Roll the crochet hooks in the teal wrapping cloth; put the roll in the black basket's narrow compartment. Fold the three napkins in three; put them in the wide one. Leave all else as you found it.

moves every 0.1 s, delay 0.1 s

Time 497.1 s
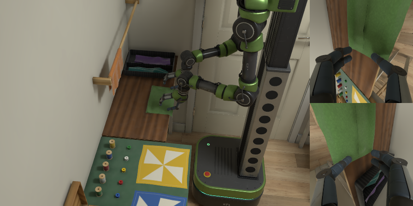C543 R525865689429570511431429509045t500468645i512531646m488531647e634800715 L519865641430571510570571490045t500532645i512470647m488470646e619800591

R527501496501499508500 L527501495501500509500
R525503496501500508500 L525503495501500508500
R521508497501500508500 L522508496501500508500
R517513497500500508500 L518513497501500507500
R513519498500500507500 L513518498501500507500
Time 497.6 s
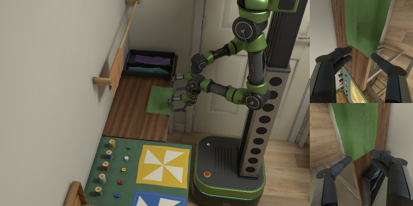C543 R535867688422561512439421508045t500468645i512531646m488531647e643798722 L529866639422562510561579491045t500532645i512470647m488470646e626797582

R510523499501499507500 L509522498501500507500
R505524500501499506500 L505523499501500506500
R500523500501500506500 L501523500501500505500
R493518501500500504500 L494519501501500504500
R488513501 L487514502
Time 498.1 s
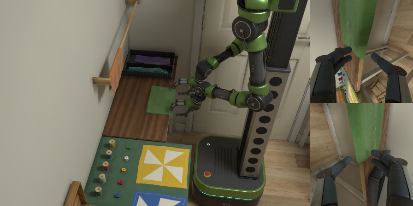C543 R537875688417554512447416507045t500468645i512531646m488531647e642798723 L531875639417555511554584493045t500532645i512470647m488470646e626797580

R484508502500500501500 L483508502
R483504502 L483504502
R485501502 L485501502
R489499502 L489499502
L494499501
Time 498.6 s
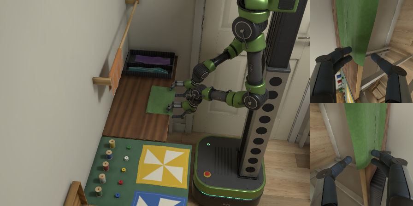C543 R531878688416553512448415507045t500468645i512531646m488531647e639799720 L525878640416553511553585493045t500532645i512470647m488470646e623798585

R497499501 L497499500
hold
hold
hold
R500499500 L499499500
R499497500 L498498500
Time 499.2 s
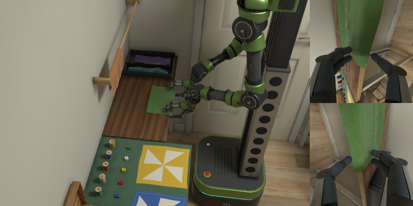C543 R530878689416553512448415507045t500468645i512531646m488531647e638799719 L523878640416554511553584493045t500532645i512470647m488470646e622799586

R499495500 L498496500
R500494500 L500494500
R501492500 L501492500
R502491499 L502491500
R502490499 L502490500
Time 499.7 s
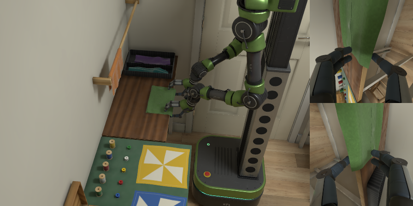C543 R530876689416553512448415507045t500468645i512531646m488531647e639799719 L523876640416554511553584493045t500532645i512470647m488470646e623798585

R502490499 L503490500
R501489500 L502489500
R501490500 L501489500
R501492500
hold
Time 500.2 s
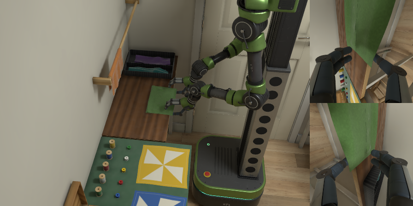C543 R530872688416553512448415507045t500468645i512531646m488531647e640799720 L523872640416554511553584493045t500532645i512470647m488470646e624798584

hold
L501499500
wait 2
R501500500t500505500i500495500m500495500 L501500500t500495500i500505500m500505500
R502501500 L502501500
R502502500t500505500i500495500m500495500 L503502499t500495500i500505500m500505500
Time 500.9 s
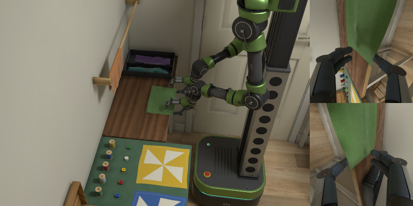C543 R530871688416553512448415507038t500472645i512527646m488527647e640799720 L523871640416554511553584493039t500528645i512473647m488473646e624798584

R503502500t500505500i500495500m500495500 L503502499t500495500i500505500m500505500
R503502499t500505500i500495500m500495500 L503502499t500495500i500505500m500505500
R503502499t500505500i500495500m500495500 L502502500t500495500i500505500m500505500
R503503500t500505500i500495500m500495500 L502502500t500495500i500505500m500505500
R503503500t500505500i500495500m500495500 L502502500t500495500i500505500m500505500
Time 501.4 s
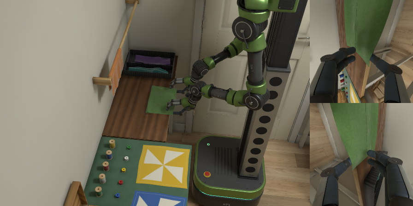C543 R531872688416553512448415507024t500479645i512520646m488520647e641799721 L524872640416554511553584493024t500521645i512480647m488480646e624798584

Rt500505500i500495500m500495500 L503502500t500495500i500505500m500505500
R502502500t500505500i500495500m500495500 L503502500t500495500i500505500m500505500
R503502500t500505500i500495500m500495500 L503502500t500495500i500505500m500505500
R503502499t500505500i500495500m500495500 L503502500t500495500i500505500m500505500
R503502499t500505500i500495500m500495500 L503502500t500495500i500505500m500505500
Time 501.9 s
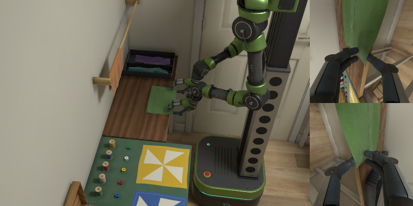C543 R532874688416553512448415507009t500487645i512513647m488513647e641798721 L525873640416554511553584493010t500514645i512487647m488487647e624798583

R502502499t500505500i500495500m500495500 L503502499t500495500i500505500m500505500
R502502500t500505500i500495500m500495500 L502502499t500495500i500505500m500505500
R502502500t500505500i500495500m500495500 L502502499t500495500i500505500m500505500
Rt500505500i500495500m500495500 L502501500t500495500i500505500m500505500
Rt500505500i500495500m500494500 Lt500501500i500506500m500505500
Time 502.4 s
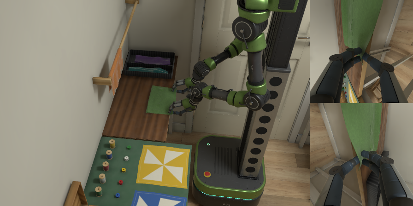C543 R533875688416553512448415507000t500493646i512507647m488506647e641798721 L526874639416554511553584493000t500507646i512494647m488494647e625798583

R501500500t500500499i500494500m500494500 Lt500501500i500506500m500506500
Rt500503499i500498499m500497499 Lt500495498i500503498m500503498
Rt500509496i500494497m500493497 Lt500489496i500506497m500506497
Rt500511496i500494497 Lt500484493i500509495m500509495
Rt500511495i500493496m500493496 Lt500485493i500511495m500511495
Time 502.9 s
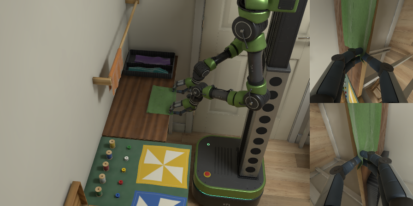C543 R533875688416553512448415507000t500494646i512505647m488505647e641798721 L526874640416553511553585493000t500506646i512496647m488495647e625798583

Rt500508497i500494498m500494497
hold
Rt500509496i500493497m500493497
Rt500508497i500494498m500494498
hold
hold
Ri500494497m500494497
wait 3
R499498500500500499500 L499498500500501499500
R498496500499500498500 L498496500500501498500
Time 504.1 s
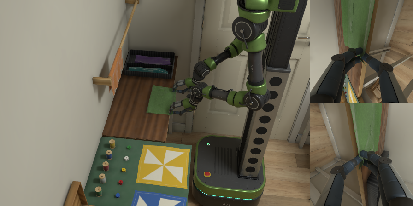C543 R533875688416553512448415507000t500495646i512505647m488505648e641798721 L526874640416554511553584493000t500506646i512496647m488495647e625798583

R495492500499500496500 L496493500499500496500
R493489501499500494500 L493490501499500494500t500490496i500507497m500507497
R490487501499500492500 L490487502499500493500t500493498i500505498m500505498
R488486502499500491500 L489486502499500491500t500493497i500505497
R489487502499500490500t500509496i500493497m500493497 L488486502499500490500t500491496i500506497m500506497
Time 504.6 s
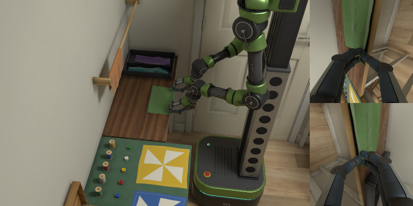C543 R531871688420559511441419508000t500495646i512505647m488505647e639799719 L524871640420559511559580492000t500506646i512495647m488495647e623798586

R488486501498500490500m500492497 L488487502499500490500i500508497m500507497
R488487502498500490500t500510495i500492496m500491496 L487488502498500490500t500490495i500508496m500508496
R487488502498500490500t500511495i500491496 L486489502498501490500t500489495i500509496m500509496
R486489502499500490500t500512494m500490495 L485489502498500490500i500510496
R485489502499500490500i500490496 L485489502499500490500t500488494i500510495m500510495
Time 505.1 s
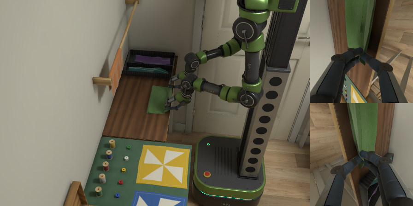C543 R526866689429570509431429510000t500495646i512505647m488505647e632801714 L519866641430570510570571490000t500506646i512495647m488495647e617800592

R485490502499500489500t500513493i500489495m500489495 L485490502499500490500t500487494i500511495
R485490502499500489500t500514493m500488495 L486490501499500489500t500486493m500511495
R485491502499500489500i500489495 L485492501498500490500
R485493502499500490500 L485494502498500490500
R485497502499500490500m500488494 L485497502498500490500
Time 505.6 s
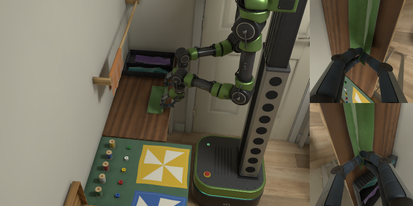C543 R520863690441580508421440511000t500495646i512505647m488504647e621802710 L513863641441580509579560489000t500506646i512495647m488495647e607801599

R485500502499500490500 L485499502499500490500
R485502502499500489500 L485502502499500490500
R484503502499500490500 L485503502499500490500
R484504502499500490500 L485505502498500490500
R484506502498500490500 L485505502498500490500
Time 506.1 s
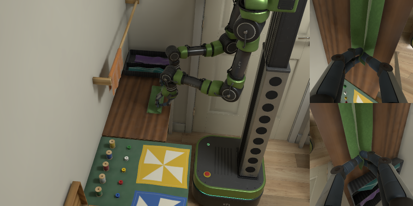C543 R513864691453588506413452511000t500496646i512505647m488504647e607801707 L507864642453588507587548487000t500505645i512495647m488495647e595801605

R485507502498500490500 L485507502499500490500
R485509502499500490500 L485508502499500490500
R486510502499500492500 L486510502499500491500
R487510502499500493500 L488510502499500493500
R491508501499500495500 L491508501499500495500
